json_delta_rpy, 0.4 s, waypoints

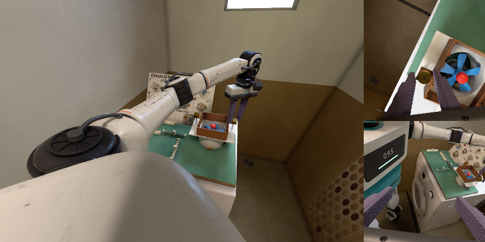R 335 -119 442, -26 77 -58, 92 38 8, 128. L 576 444 158, -1 -1 -100, -98 18 0, 36. Base. Head 63 36. Camera 110 78 536, 37 72 -58, 89 -46 0

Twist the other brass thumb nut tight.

{"left": {"position": {"x": -0.5, "y": 0.1, "z": -0.2}, "rotation": {"roll": 0.3, "pitch": 0.2, "yaw": 23.1}, "grip": 0.00}, "base": {"forward": 0.1, "left": 0.0, "turn_left": 0.0}}
